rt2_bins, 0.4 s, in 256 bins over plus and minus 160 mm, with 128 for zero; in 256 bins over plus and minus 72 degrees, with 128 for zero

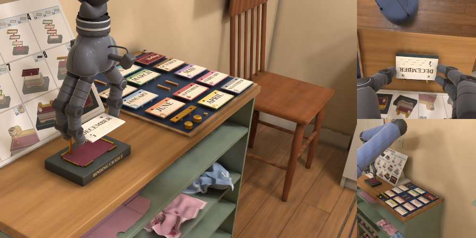R 671 151 899, 0 0 -100, 19 98 0, 96, tips 0 -60 176, 15 58 178, -15 58 178. Camera 264 880 1346, 27 -84 -46, -94 -34 7

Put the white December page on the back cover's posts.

0 143 125 124 128 128 128 120 128 128 128 128 128 128 128 128 128
